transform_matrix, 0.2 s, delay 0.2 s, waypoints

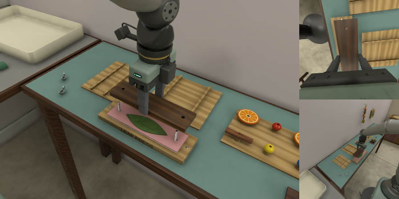R 458 -143 91, 0 0 -100, 100 0 0, 57. Camera 113 -354 455, 63 40 -66, 55 -83 3
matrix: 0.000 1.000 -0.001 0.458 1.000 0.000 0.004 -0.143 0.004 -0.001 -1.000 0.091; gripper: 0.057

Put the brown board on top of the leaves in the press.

matrix: 0.000 1.000 -0.004 0.441 1.000 0.000 0.004 -0.140 0.004 -0.004 -1.000 0.077; gripper: 0.051
